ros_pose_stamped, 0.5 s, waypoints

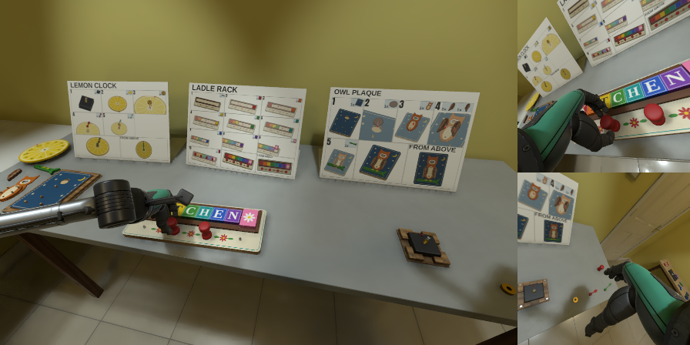R 421 -411 270, -1 0 -100, 69 -72 -1, 96, tips 15 -12 123, 21 106 124, 4 106 125, -13 107 122, -28 104 102. L 437 321 56, 3 1 -100, -93 -36 -3, 36, tips 15 -22 124, 24 -74 126, 6 -72 125, -10 -40 65, -21 -39 59. Base. Head 11 32. Camera 148 18 495, 76 17 -63, 20 -98 -3
right_pose: {position: {x: 0.4206, y: -0.4113, z: 0.2702}, orientation: {x: -0.927, y: -0.374, z: 0.003, w: 0.002}}
right_gripper: {position: 0.0960}
right_thumb: {thumb_x: 0.0150, thumb_y: -0.0120, thumb_z: 0.1231}
right_index: {index_x: 0.0211, index_y: 0.1057, index_z: 0.1242}
right_middle: {middle_x: 0.0040, middle_y: 0.1063, middle_z: 0.1253}
right_ring: {ring_x: -0.0125, ring_y: 0.1067, ring_z: 0.1216}
right_little: {little_x: -0.0281, little_y: 0.1044, little_z: 0.1022}
left_pose: {position: {x: 0.4370, y: 0.3209, z: 0.0562}, orientation: {x: -0.823, y: 0.567, z: -0.008, w: 0.014}}
left_gripper: {position: 0.0359}
left_thumb: {thumb_x: 0.0151, thumb_y: -0.0220, thumb_z: 0.1241}
left_index: {index_x: 0.0236, index_y: -0.0739, index_z: 0.1258}
left_middle: {middle_x: 0.0063, middle_y: -0.0720, middle_z: 0.1253}
left_ring: {ring_x: -0.0095, ring_y: -0.0401, ring_z: 0.0652}
left_little: {little_x: -0.0213, little_y: -0.0393, little_z: 0.0592}
base: {forward: 0.0000, left: 0.0000, turn_left: 0.000}
head: {pan: 0.199, tilt: 0.551}

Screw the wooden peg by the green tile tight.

right_pose: {position: {x: 0.4211, y: -0.4115, z: 0.2700}, orientation: {x: -0.927, y: -0.374, z: 0.003, w: 0.002}}
right_thumb: {thumb_x: 0.0149, thumb_y: -0.0120, thumb_z: 0.1231}
left_pose: {position: {x: 0.4375, y: 0.3204, z: 0.0579}, orientation: {x: -0.946, y: 0.323, z: -0.013, w: 0.018}}
left_gripper: {position: 0.0060}
left_thumb: {thumb_x: 0.0168, thumb_y: -0.0452, thumb_z: 0.1183}
left_index: {index_x: 0.0227, index_y: -0.0591, index_z: 0.1233}
left_middle: {middle_x: 0.0063, middle_y: -0.0594, middle_z: 0.1223}
left_ring: {ring_x: -0.0095, ring_y: -0.0400, ring_z: 0.0631}
left_little: {little_x: -0.0204, little_y: -0.0393, little_z: 0.0570}
head: {pan: 0.201, tilt: 0.549}
